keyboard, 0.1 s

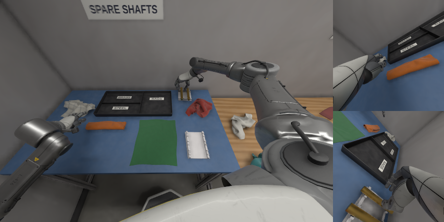R 123 539 723, 1 98 20, -100 -1 8, 34, tips 14 26 134, 25 76 135, 6 76 135, -11 76 132. L -449 517 318, -3 100 8, 30 9 -95, 38, tips 30 -104 102, 29 -155 105, 5 -162 115, -19 -156 105. Base. Head -18 48. Camera 630, 0 75 67, 100 0 0

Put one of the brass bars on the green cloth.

R> d1 f4 w2 x1
